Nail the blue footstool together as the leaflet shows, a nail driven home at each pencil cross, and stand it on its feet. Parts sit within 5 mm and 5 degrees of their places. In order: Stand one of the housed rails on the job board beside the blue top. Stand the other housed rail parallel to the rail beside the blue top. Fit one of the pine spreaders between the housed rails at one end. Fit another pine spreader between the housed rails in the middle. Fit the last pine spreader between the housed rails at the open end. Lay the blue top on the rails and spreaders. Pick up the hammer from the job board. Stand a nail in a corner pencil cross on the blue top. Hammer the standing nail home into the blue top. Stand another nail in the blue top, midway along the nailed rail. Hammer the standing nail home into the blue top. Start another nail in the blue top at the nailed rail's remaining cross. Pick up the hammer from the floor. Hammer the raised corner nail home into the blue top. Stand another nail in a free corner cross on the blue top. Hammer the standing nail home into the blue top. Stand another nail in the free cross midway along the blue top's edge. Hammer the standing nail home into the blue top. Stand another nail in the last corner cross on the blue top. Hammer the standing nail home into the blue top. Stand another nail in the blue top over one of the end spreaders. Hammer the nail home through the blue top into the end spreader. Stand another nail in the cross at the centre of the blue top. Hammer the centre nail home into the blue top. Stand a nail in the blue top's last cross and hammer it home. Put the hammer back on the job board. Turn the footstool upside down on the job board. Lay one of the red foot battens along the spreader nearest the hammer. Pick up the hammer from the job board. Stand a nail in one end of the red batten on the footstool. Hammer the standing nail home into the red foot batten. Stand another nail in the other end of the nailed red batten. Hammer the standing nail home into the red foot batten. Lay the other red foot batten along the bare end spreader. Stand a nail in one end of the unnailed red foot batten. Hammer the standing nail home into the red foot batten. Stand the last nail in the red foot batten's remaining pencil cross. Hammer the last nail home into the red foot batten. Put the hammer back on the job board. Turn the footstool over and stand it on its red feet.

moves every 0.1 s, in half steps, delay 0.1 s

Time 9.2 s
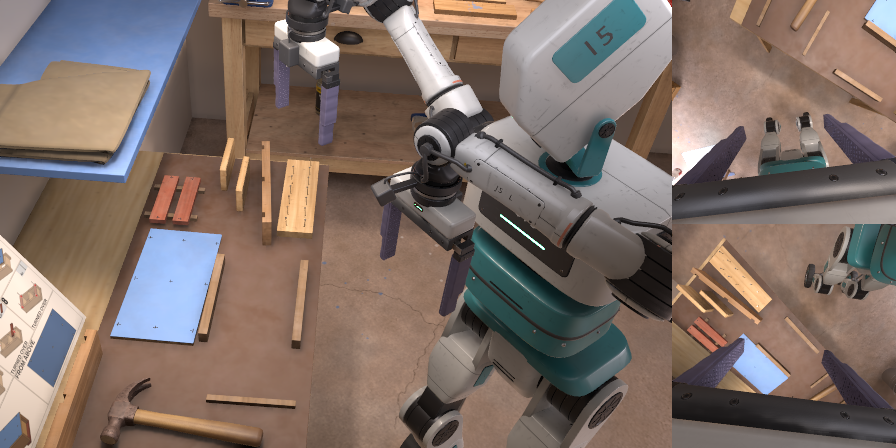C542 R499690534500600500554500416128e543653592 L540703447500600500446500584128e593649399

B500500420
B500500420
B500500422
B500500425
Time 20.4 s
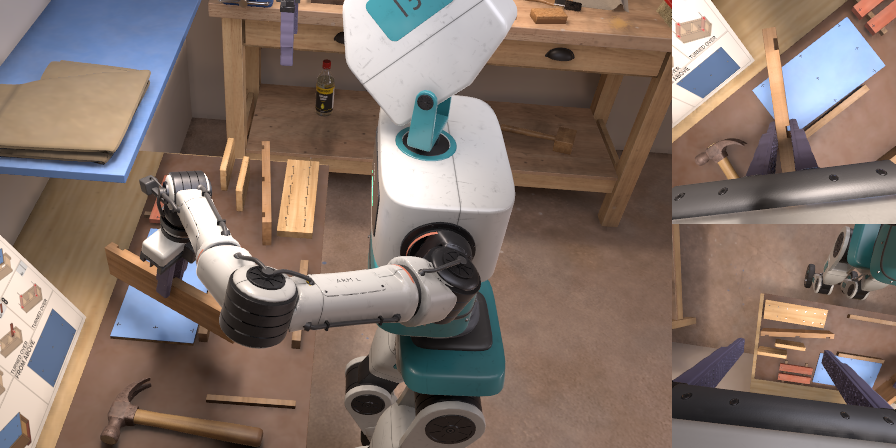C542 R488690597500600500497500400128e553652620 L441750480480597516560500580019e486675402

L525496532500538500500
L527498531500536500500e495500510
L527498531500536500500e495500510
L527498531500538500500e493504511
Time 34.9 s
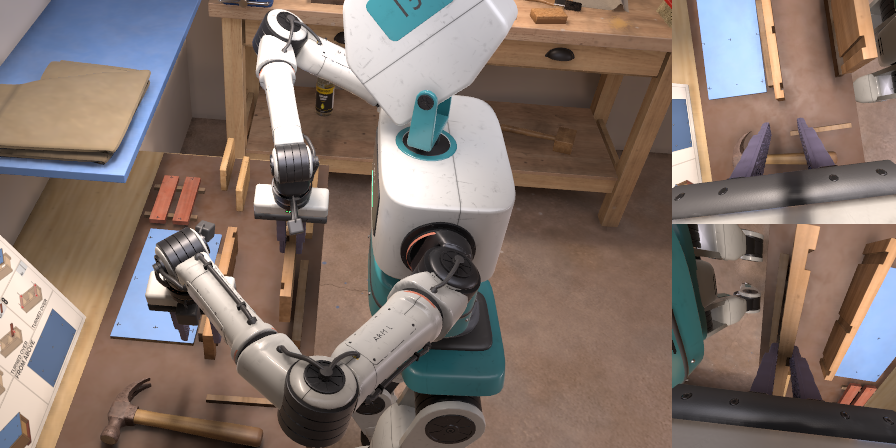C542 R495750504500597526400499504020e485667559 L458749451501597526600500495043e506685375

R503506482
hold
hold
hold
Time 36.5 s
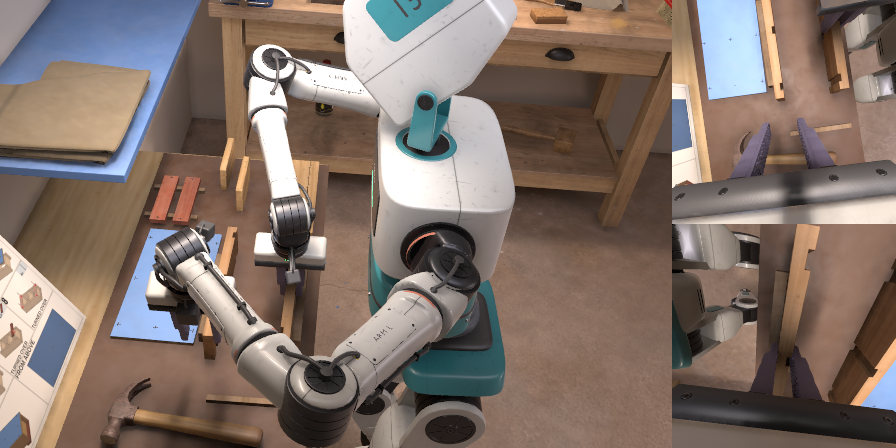C542 R495773501502596526400500505020e481679552 L458749451501597526600500495043e506685375

hold
hold
R500500500
hold
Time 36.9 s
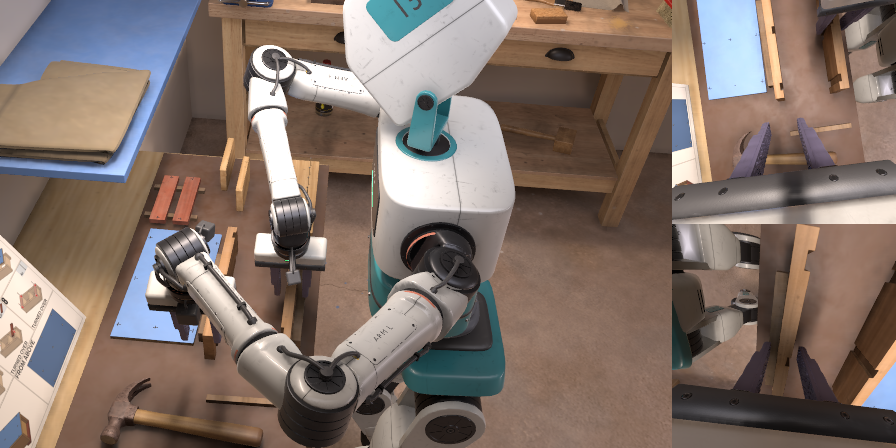C542 R495773501502597526400500505044e481679552 L458749451501597526600500495043e506686375

hold
R500478500 L498502486497492499500
R501452502 L494504468497482497500
R504432507 L492506454495474497500
R509426516 L491508444494468495500
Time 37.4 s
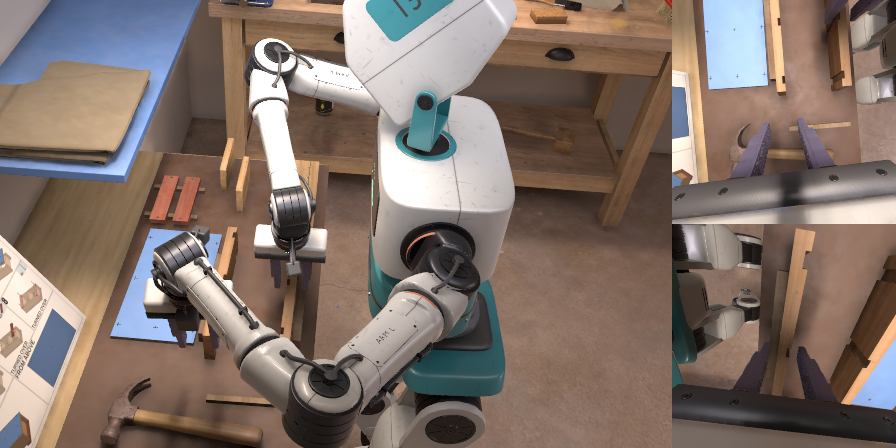C542 R495764501502597526400500505044e482675554 L457750445499597524600499507043e508686373

R522440543 L489510440492464496500
R537462570e516464564 L487510439492464496500
R546474584 L488508441492464496500
R549478587 L489508440492464496500
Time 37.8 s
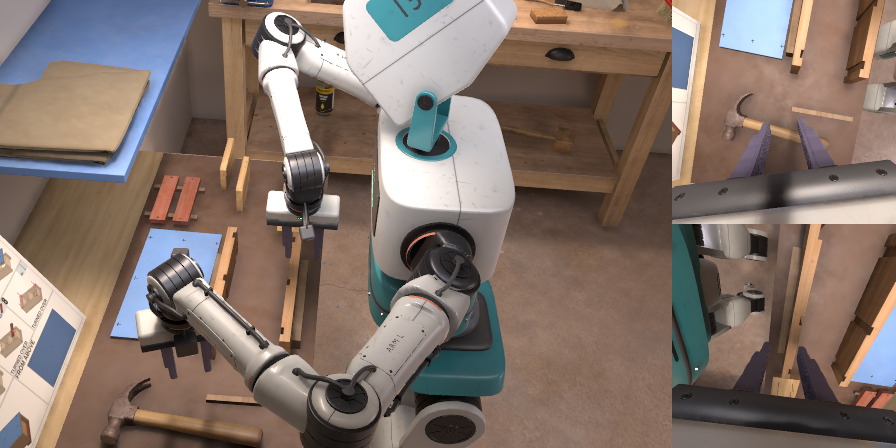C542 R502754515501597525400500505044e486667567 L455752432497598519594497534043e514688370

R546480586 L491510440492464494500e518498490
R545480582 L489510438492464494500
R539484570 L489508438492464496500
R529488552 L491510438492464496500
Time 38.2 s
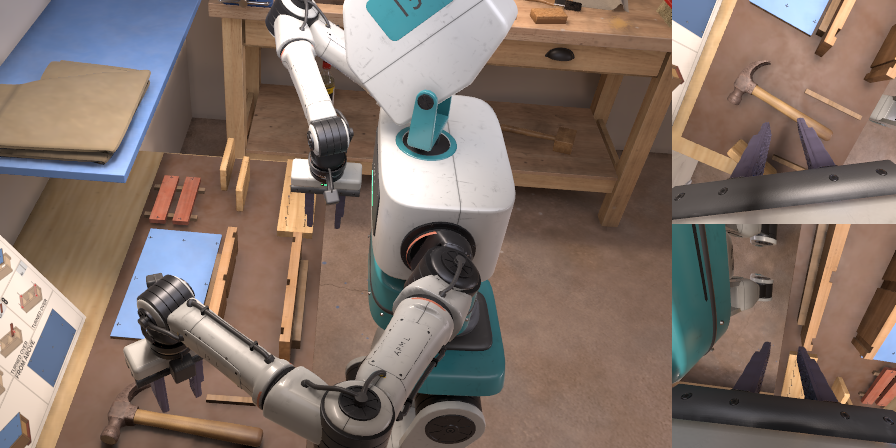C542 R512750532501597525400500505044e491664584 L452754418496599513581496558043e517688368

R515494529 L491510438492464496500
R505498509 L489510440492464496500
L491510438492464494500
L491510438492464494500
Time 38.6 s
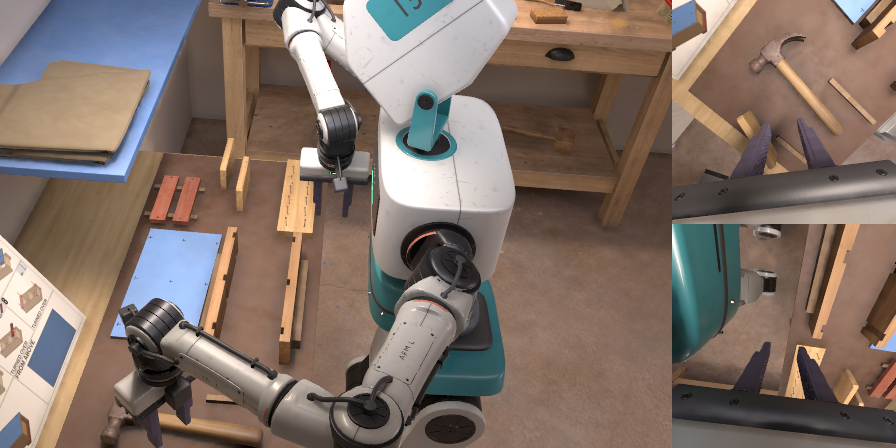C542 R514749535502597526400500505044e493664588 L450756405497600506562497578043e519689367

L491508440492466496500
L491508444492468496500e504498499
L491508452495472497500e500496500
L493504464495478497500e500498500
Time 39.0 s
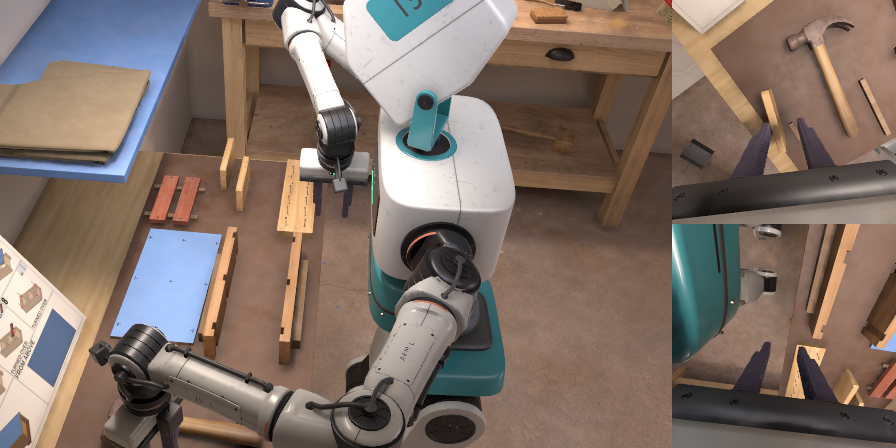C542 R514749535502597526400501505044e493664587 L448757393499600502541499591043e520689366

L498504480496488499500e500500500
Le502500499
L500498500500500500500
hold
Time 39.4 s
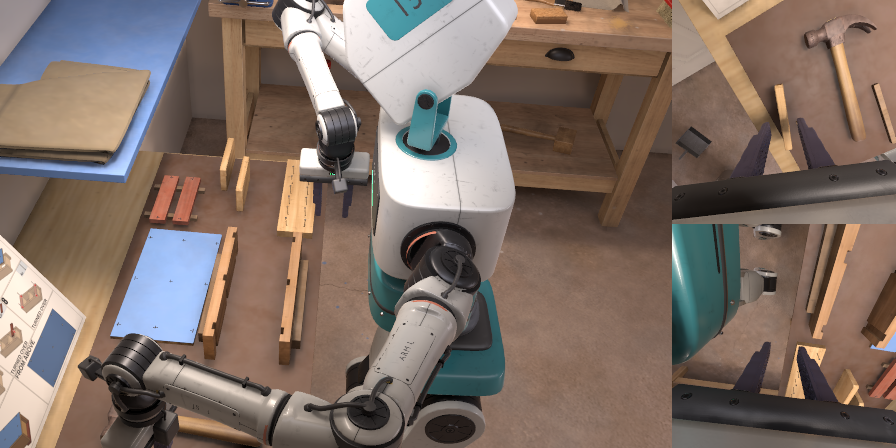C542 R514749535502597526400501505044e493664587 L448758390500600500536500593043e520689366

hold
L500520500
L498540501
L497552499500502500500
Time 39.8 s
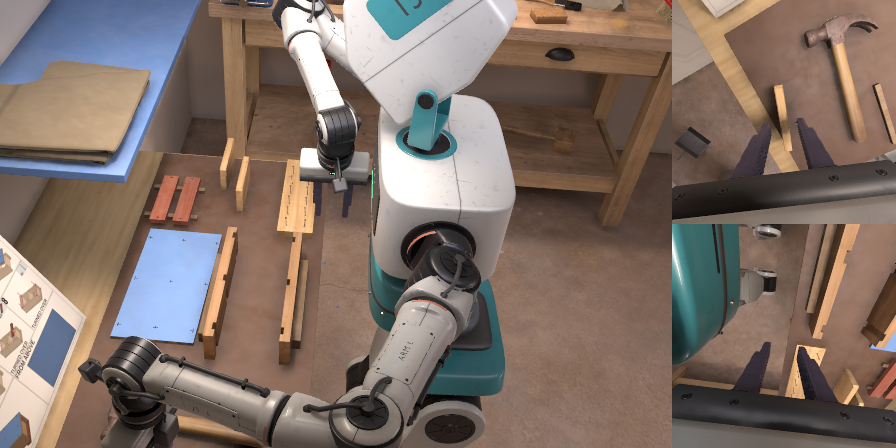C542 R514749535502597526400501505044e493664587 L448762390500600500536500593043e519690366

L497552499
L500548500
L500540500
L500524500
